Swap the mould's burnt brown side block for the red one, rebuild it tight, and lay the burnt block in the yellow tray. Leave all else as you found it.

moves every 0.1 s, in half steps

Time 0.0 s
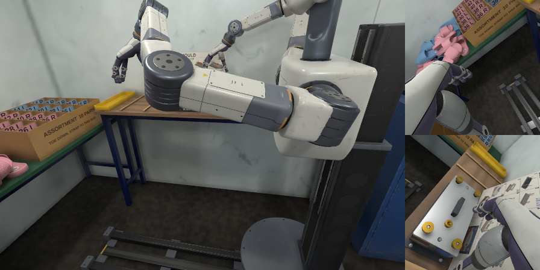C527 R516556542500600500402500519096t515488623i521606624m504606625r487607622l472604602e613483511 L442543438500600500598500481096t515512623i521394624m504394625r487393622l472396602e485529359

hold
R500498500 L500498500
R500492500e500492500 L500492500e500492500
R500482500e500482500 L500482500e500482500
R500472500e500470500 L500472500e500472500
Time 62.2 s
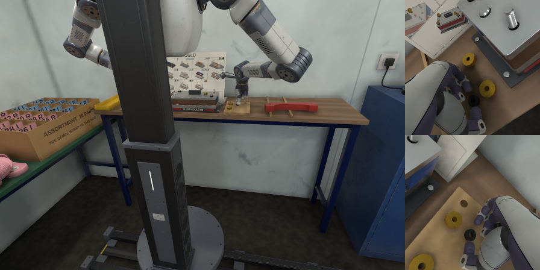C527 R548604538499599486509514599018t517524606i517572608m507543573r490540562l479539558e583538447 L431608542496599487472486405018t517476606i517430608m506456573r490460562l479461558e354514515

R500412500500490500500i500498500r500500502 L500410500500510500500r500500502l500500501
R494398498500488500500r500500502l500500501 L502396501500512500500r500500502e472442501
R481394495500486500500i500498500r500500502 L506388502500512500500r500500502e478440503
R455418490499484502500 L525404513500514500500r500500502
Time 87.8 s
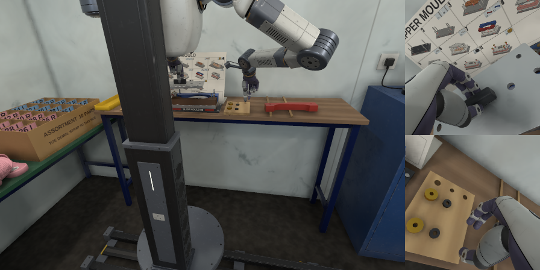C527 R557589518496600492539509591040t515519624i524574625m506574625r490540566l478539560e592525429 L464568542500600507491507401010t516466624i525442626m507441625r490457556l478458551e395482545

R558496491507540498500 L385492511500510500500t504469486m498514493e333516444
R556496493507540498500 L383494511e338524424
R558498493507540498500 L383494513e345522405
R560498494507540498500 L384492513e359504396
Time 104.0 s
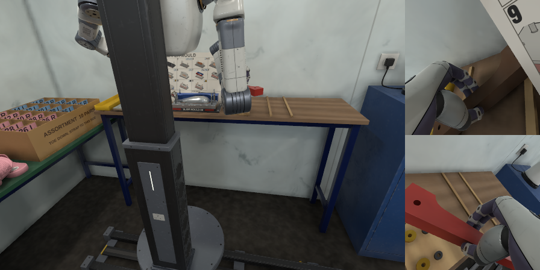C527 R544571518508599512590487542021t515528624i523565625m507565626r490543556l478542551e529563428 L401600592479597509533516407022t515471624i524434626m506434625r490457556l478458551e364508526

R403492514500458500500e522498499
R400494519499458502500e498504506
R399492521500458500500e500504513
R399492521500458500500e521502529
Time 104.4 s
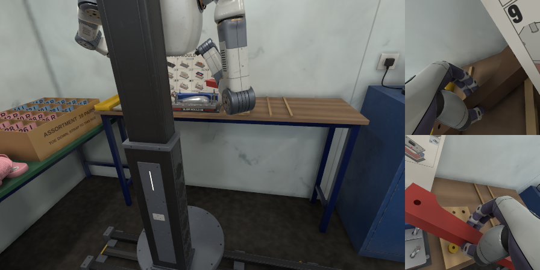C527 R524571522504599514574487566021t515528624i523565625m507565626r490543556l478542551e531563428 L401600592479597510533516407022t515471624i524434626m507434626r490457556l478458551e363508526

R401494520500458500500e524500534
R401496520500458500500e509502535
R399496521500458500500e490504533
R399494521499458502500e484506532
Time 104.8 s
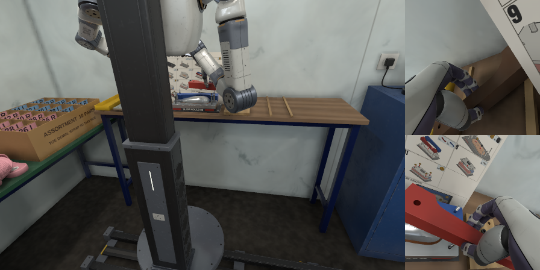C527 R504571526501599514552487584021t515528624i523565625m507565626r490543556l478542551e533563435 L401600592479597510532516407022t515471624i525434626m507434626r490457556l478458551e364508526

R401492521499458502500e488504540
R405494521500460500500e508500554
R419498517500464500500e515498552
R438504514502470501500e510498536
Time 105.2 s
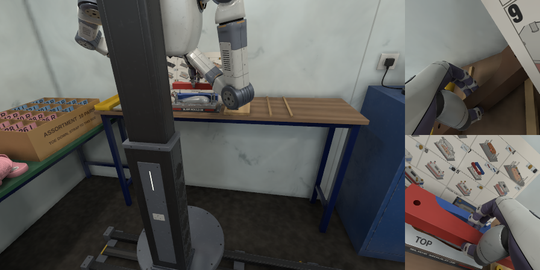C527 R487571530497599513528488595021t515528624i523565625m507565626r490543556l478542551e533563445 L401600592479597510532516407022t515471624i525434626m507434626r490457556l478458551e364508526

R461514507501482503500e502500511
R480520503e501500498
R492514499e500500494
R498504499e501500496
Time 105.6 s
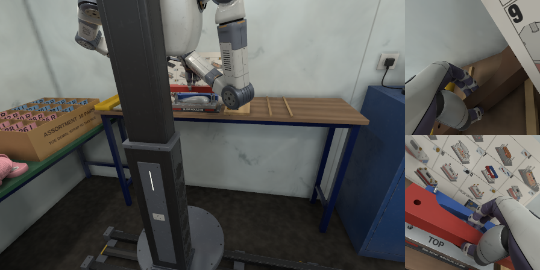C527 R482575531495599514523488597021t515528624i523565625m507565626r490543556l478542551e533563446 L401600592479597510532516407022t515471624i525434626m507434626r490457556l478458551e364508526

Re500502500
hold
hold
hold
hold
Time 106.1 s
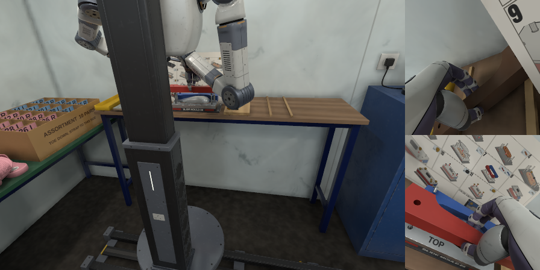C527 R482575531495599514523488597021t515528624i523565625m507565626r490543556l478542551e533563446 L401600592479597510532516407022t515471624i525434626m507434626r490457556l478458551e363508526

R503494499
hold
hold
R500496500
Rm498482491
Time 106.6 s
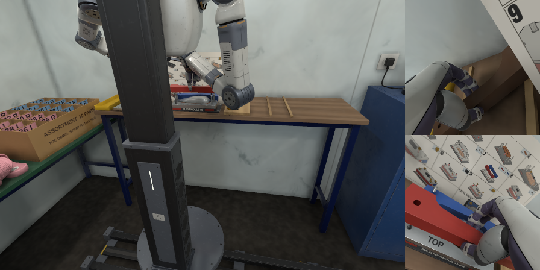C527 R483575531495599514523488597021t515528624i523565625m507565626r490543556l478542551e533563445 L401600592479597510532516407022t515471624i525434626m507434626r490457556l478458551e363508526

hold
L501494498500500500500
hold
hold
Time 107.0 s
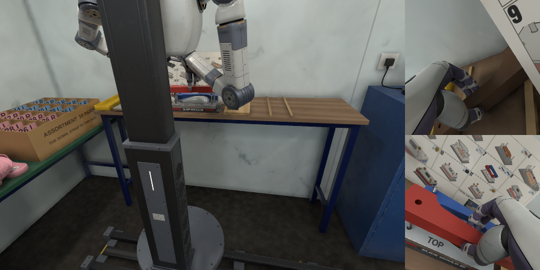C527 R483575531495599513523488597021t515528624i523566625m505564625r490543556l478542551e533563446 L401600592479597509532516407022t515471624i525435626m507434626r490457556l478458551e363508526

hold
L501494498
Lt505469487m499517493
hold
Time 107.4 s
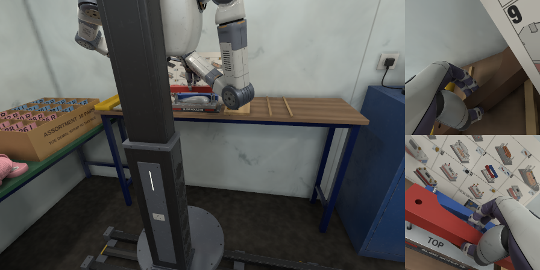C527 R483575531495599514523488597021t515528624i523566625m505564625r490543556l478542551e533563446 L401600592479597509532516407022t515471624i525435626m507434626r490457556l478458551e363508526

hold
L501492498
hold
hold
L501494498
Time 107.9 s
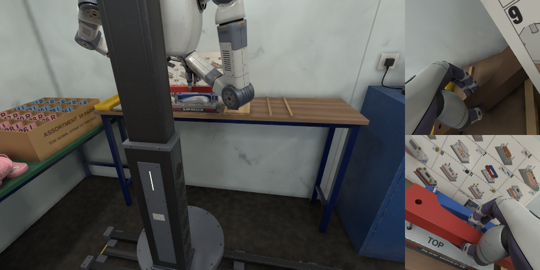C527 R483575531495599513523488597021t515528624i523566625m505564625r490543556l478542551e533563446 L401600592479597509532516407022t515471624i525435626m507434626r490457556l478458551e363507526

L501500498t504474490i498513495m498513494
R501496498500502500500 Lt501490497i499505498m499505498
R501500498 Lt500501500i500499500m500499500
R501502498498504499500 Lt500503500i500497500m501497500
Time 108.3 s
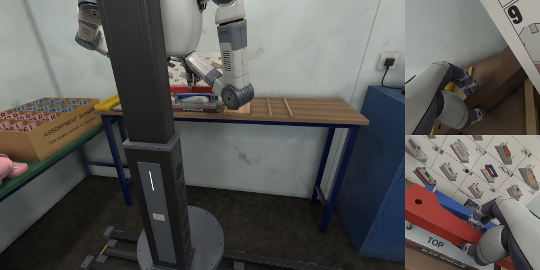C527 R483576531495599513524488596021t515528624i523566625m505564625r490543556l478542551e533563446 L401600592479597509532516407024t515472624i525433625m506433626r490457556l478458551e363508526

R500502500t502533486m500483492 Lt500504500i500495500m501496500
R500502500 Lt500510500i499491500m500491500r500501502l500501501
R500502500 Lt500507500i499494500m500494500r500502506l501502505
R499502496 Lm499497500r500501505l500502504
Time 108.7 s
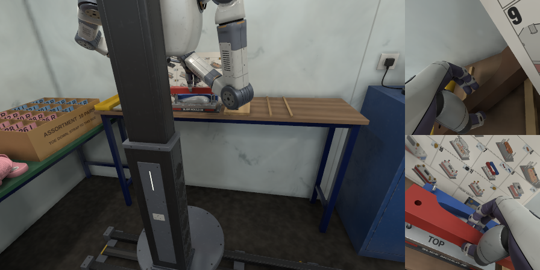C527 R483577532496599512525489596021t514528624i523565625m505565626r490543556l478542551e533563445 L401600592479597510532516407040t515480624i524425626m507425626r490459558l478459552e363508526

Lm499501500r500501503l501502506
R500498500 L499500497i500501500r500500502
R501498504500502500500 L499502497498500499500r500500502l501500504
R501498503 L499498497r500500502l500500502
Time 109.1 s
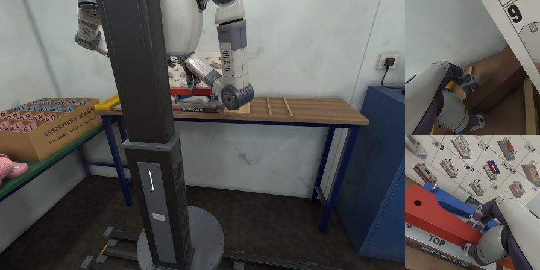C527 R483578532496599512525489596021t514528624i523565625m505565626r490543556l478542551e533563445 L401600592479597509532516407041t515481624i524426625m506426626r490459562l479461558e363508526

R499496496 L501492498r500500502
R499496496 L500486500r500500502
R499498497 L500486500r500500502
R500502500 L498486499
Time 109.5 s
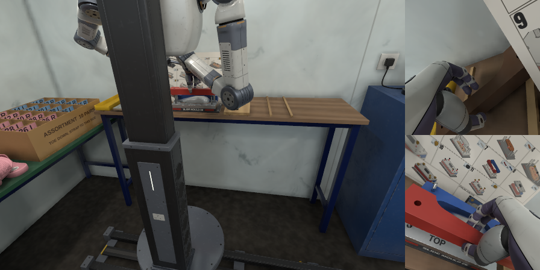C527 R483579531496599512526489596021t514528624i523565625m505565626r490543556l478542551e532563445 L401598592479597509532515407040t515481624i524426625m506426626r490459565l478461559e362507525

R500506500 L501486498r500501501
R501508498 L501486498
R501506498 L501486498
R501506498 L500486500
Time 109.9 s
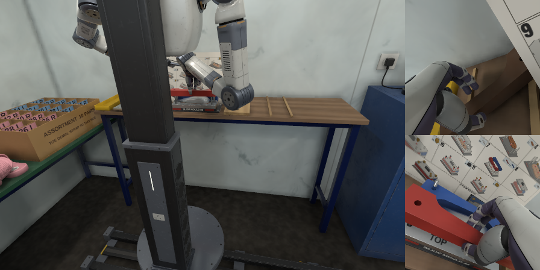C527 R483581531496599512526489596021t514528624i523565625m505565626r490543556l478542551e533563444 L401595591479597509532515407040t515481624i524426625m506426626r490460566l478461559e361506525

R501508498 L500486500
R501508498 L500488500
R501508498 L498488499
R501510498 L498488499
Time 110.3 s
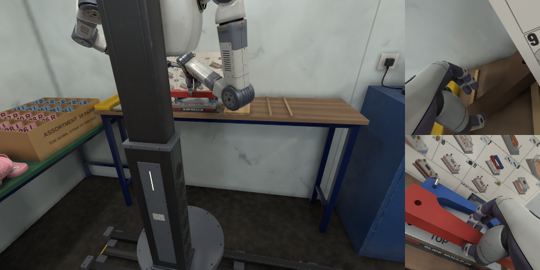C527 R483582531495599513526489596021t514528624i523565625m505565626r490543556l478542551e533563443 L401593591479597509532515407040t515481624i524426625m506426626r490460566l478461559e361505525

R500496500500500500500 L500500500
hold
R500496500
hold
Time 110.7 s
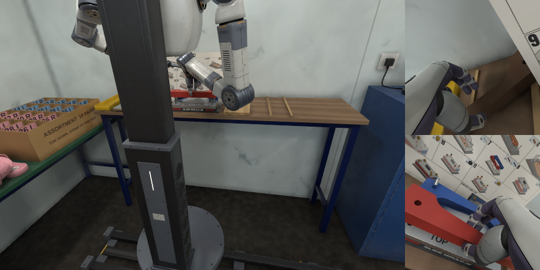C527 R483582532495599513526489596021t514528624i523565625m505565626r490543556l478542551e533563443 L401593592479597509532515407040t515481624i524426625m506426626r490460566l478461559e360505525

hold
hold
hold
R501496498498500499500
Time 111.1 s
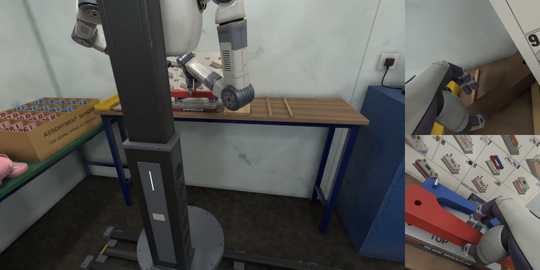C527 R483582531495599513526489596021t514528624i523565625m505565626r490543556l478542551e533563443 L401593591479597509532515407040t515481624i524426625m506426626r490460566l478461559e360505525

R503496499498498499500
hold
R499496502
R497498501
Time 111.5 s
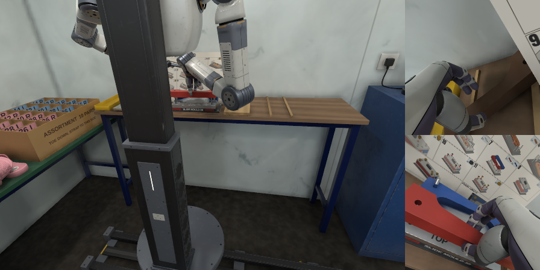C527 R483582532495599512525490596021t514528624i523565625m505565626r490543556l478542551e533563443 L401593591479597509532515407040t515481624i524426625m506426626r490460566l478461559e360505525

R496498501
R497498497
R499496496500500500500
hold
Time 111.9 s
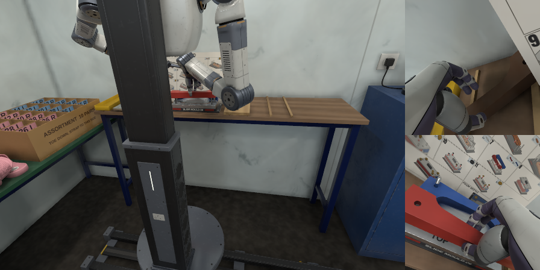C527 R482583531495599512525490596021t514528624i523566625m505565626r490543556l478542551e533563443 L401593592479597509532515407040t515481624i524426625m506426626r490460566l478461559e360505525

R501496498
R501500498
R501502498
R501506498
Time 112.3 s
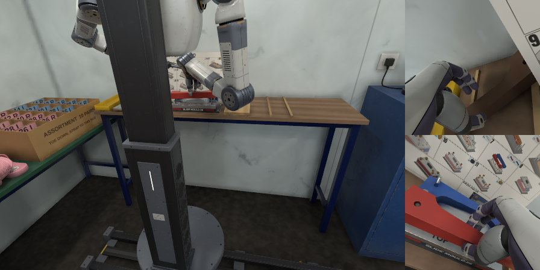C527 R482583531495599512525490596021t514528624i523565625m505565626r490543556l478542551e533563443 L401593591479597509532515407040t515481624i524426625m506426626r490460566l478461559e360505525

R501508498
R503508499
R503508499
R503512499
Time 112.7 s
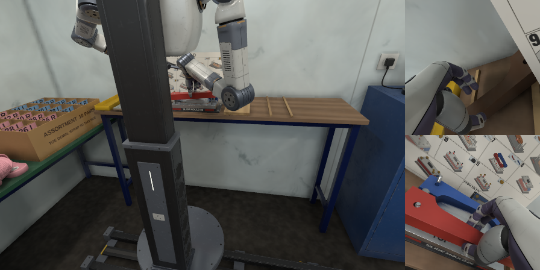C527 R482584531495599512525489596021t514528624i523565625m505564625r490543556l478542551e533563443 L401593591479597509532515407040t515481624i524426625m506426626r490460566l478461559e360505525

R503514499
R500512500
R498504499
R499504497
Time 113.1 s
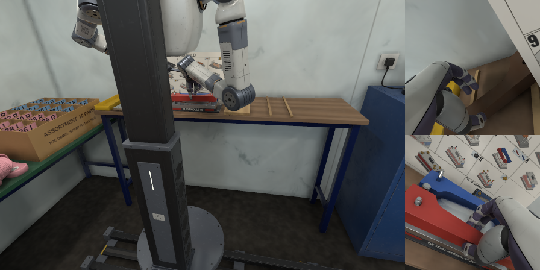C527 R483588531495599511525490596021t514528624i523566625m505565626r490543556l478542551e533563442 L401593592479597509532515407040t515481624i524426625m506426626r490460566l478461559e361505525

R501504498
R501504498
R500504500
R500504500
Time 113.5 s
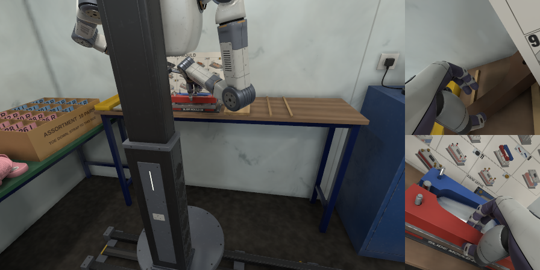C527 R483590531495599511525490596021t514528624i523566625m505565626r490543556l478542551e534563441 L401593592479597509532515407040t515481624i524426625m506426626r490460566l478461559e360505525

R499504497
R501506498
R501506498
R500506500
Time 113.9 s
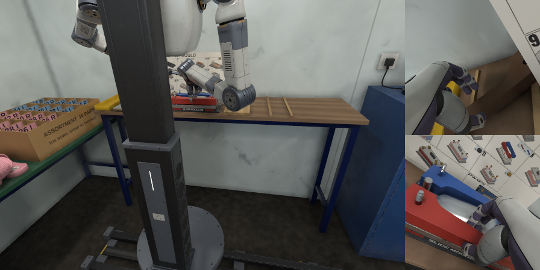C527 R483592531495599511525490596021t514528624i523566625m505565626r490543556l478542551e534563441 L401593592479597509532515407040t515481624i524426625m506426626r490460566l478461559e360505525

R498504499
R499504497
R499506497
R501506498
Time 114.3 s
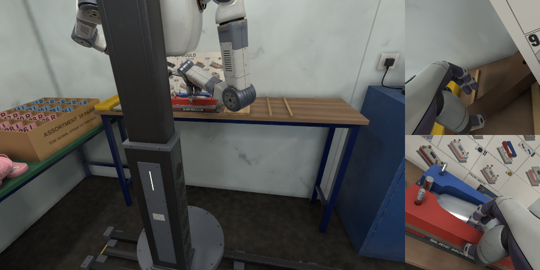C527 R483593531496599512525489596021t514528624i523566625m505565626r490543556l478542551e534563440 L401593591479597509532515407040t515481624i524426625m506426626r490460566l478461559e360505525

hold
R500506500497500501500
hold
hold
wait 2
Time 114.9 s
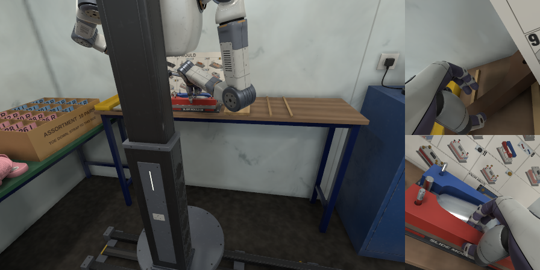C527 R482593531496599513525489596021t514528624i523566625m505565626r490543556l478542551e534563440 L401593591479597509532515407040t515481624i524426625m506426626r490460566l478461559e361505525

R500496500500500500500
hold
hold
hold
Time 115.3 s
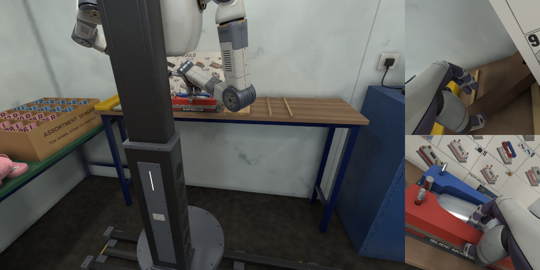C527 R482593531496599513525488596021t514528624i523566625m505565626r490543556l478542551e534563440 L401593591479597509532515407040t515481624i524426625m506426626r490460566l478461559e360505525

hold
R501494498500500500500
hold
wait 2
R498500499t501520493i499490497m501489495
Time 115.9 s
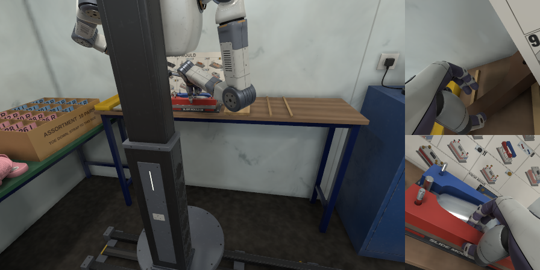C527 R483593531496599513525489596021t514529624i523566625m505565626r490543556l478542551e534563440 L401593592479597509532515407040t515481624i524426625m506426626r490460566l478461559e360505525

Rt500503499i500498499m500498499
Rt500498500i500502500m500502500
Rt500497500i500504500m499504500
Rt500496500i500504500m499504500
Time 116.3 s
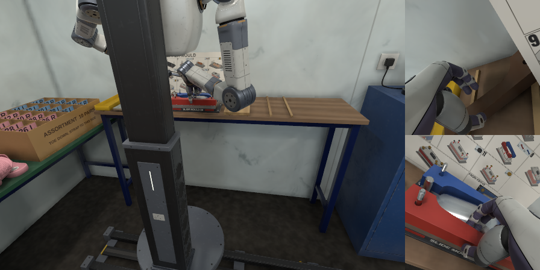C527 R482593531496599513525488596027t513526624i523568625m505567626r490543556l478542551e533563440 L401593591479597509532515407040t515481624i524426625m506426626r490460566l478461559e360505525

hold
R502494501497500501500i500499500m500503500 L500494500500502500500
R504476501496500501500 L499482496499506497500
R506448500t501495500i500503500m501507500r500498503l500499503 L498470487498514495500t500495500i500505500m500506499
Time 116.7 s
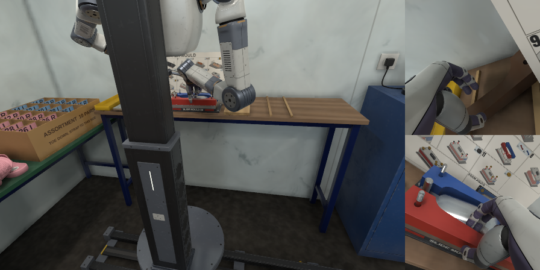C527 R483591531495599512525490596032t513523624i523569625m504570626r490543556l478542551e533563441 L401592591480597509531515406040t515481624i524426625m506426626r490460566l478461559e359504524

R515418495497502501500m501504500r500497504e519496535 L496470464496520492500
R535414487498506499500t501497500m501503500r500498506l501498506e535494534 L493478442496524492500i500505500m500505500
R572440477494514498500i500502500m501500500l500499503e535494498 L493490421496526492500t500499500i500501500m500501500
R601474469492520497500 L494498411495528492500t501489498i499506499m500505499r500499499l501500499
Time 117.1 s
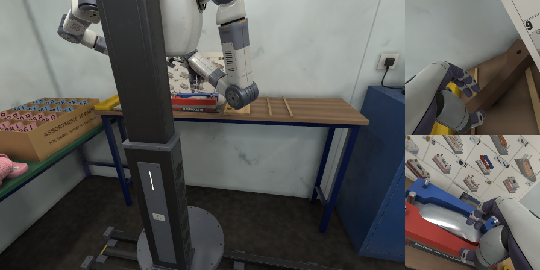C527 R490576529496599510529491595040t514519624i523574625m506575626r490540562l478540556e538562444 L400587581486599509517512402030t515477624i524431625m506431625r490460566l478461559e349499517

R614492463492524499500r500500502l500500502 L492500406495530492500t500498500i500502500m500502500r500499500l501500500
R616498461492524497500r500500502 L491500407495528490500t501489498i499506499m500506499r500500498l500499499
R617498464492524497500r500500502 L491500407495528490500t499504501i500497500m500497500r500500501l500500501
R617500464491524497500r500500502l501500502e561478456 L493502413495528490500
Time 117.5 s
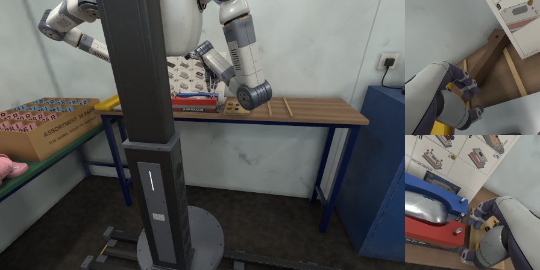C527 R513575521498600506544496589040t514519624i523574625m506574626r490540564l478540558e548560434 L399587562494599508498508400018t516469623i523436625m506436624r490460565l479461559e339495504

R613498464491522497500e560474458 L494508423495526492500m500496501r500500501
R601498469492520497500e550474461 L495516443496522494500
R579498476494516498500e538478467 L496524469496518494500
R553500483496512499500 L498526489498512495500
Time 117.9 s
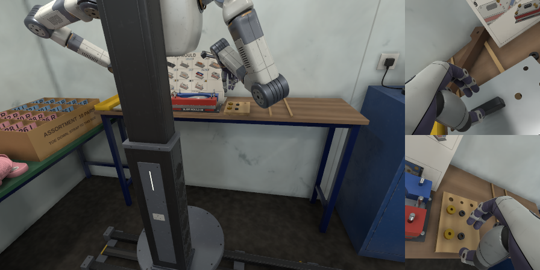C527 R533575515499600501556500583040t514519624i523574625m506574626r490540566l479540559e558555426 L398590550499600506482506402028t515475624i523432625m506432625r490460566l479461560e334492496

R526500492 L498518499499506497500
hold
hold
R500500500
hold
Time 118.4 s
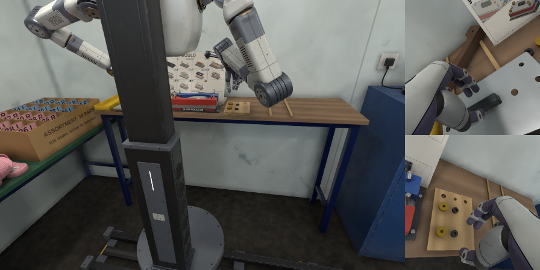C527 R536575514500600500558500581040t514519624i523574625m506574626r490540566l479540559e559554424 L398592550501600505480506402028t515475624i523431625m506432625r490460566l479461560e334493496

hold
hold
L501500503
hold
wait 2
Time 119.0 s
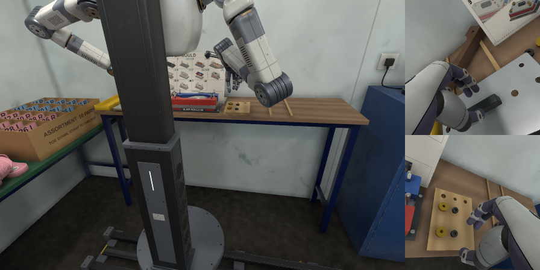C527 R536575514500600500558500581040t514519624i523574625m506574626r490540566l479540559e559554424 L398592550501600505480506402028t515475624i523431625m506432625r490460566l479461560e335493496

L499518497500502500500
L497536497498504499500
L497542497498504499500e510516514
L500534500e512512519
